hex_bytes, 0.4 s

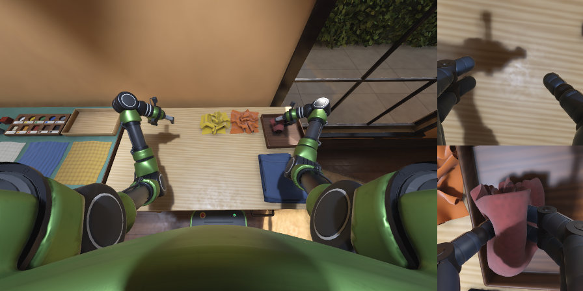R 377 730 541, -19 94 27, 98 20 0, 16, tips 0 -17 144, 12 16 146, -12 16 145. L -298 643 484, 0 95 31, 100 0 0, 71, tips 0 44 146, 12 -44 147, -12 -44 147. Base. Head 0 62. Camera 1625, 0 88 47, 100 0 0

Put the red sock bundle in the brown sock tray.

7C08D58DC895801819FD98008008008008008008007E78028008008008008008006E2800800800800800800800800800800800800800800
